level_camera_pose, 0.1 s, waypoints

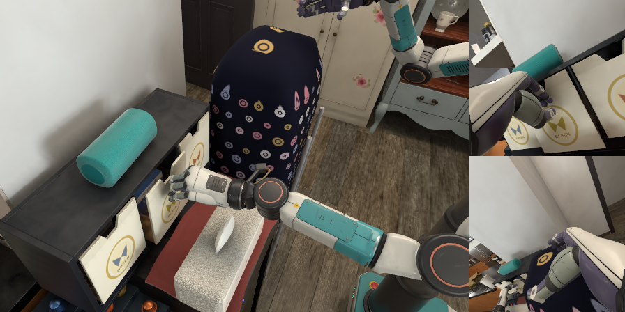R 243 304 893, -58 29 -76, -79 3 61, 93, tips 15 -10 122, 21 103 119, 4 105 123, -13 105 119, -28 101 98. L -91 585 506, -64 70 31, 73 68 -3, 10, tips 15 -35 122, 21 -60 122, 4 -60 123, -12 -61 120, -28 -63 108. Camera 763, 4 69 73, 100 -6 0
R561576473442529424421503561093t500500500i500500500m500500500r500500500l500500500 L477646376436570531573568497010t500500500i500500500m500500500r500500500l500500500

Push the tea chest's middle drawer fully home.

L476646377435570531573568498011i501497501
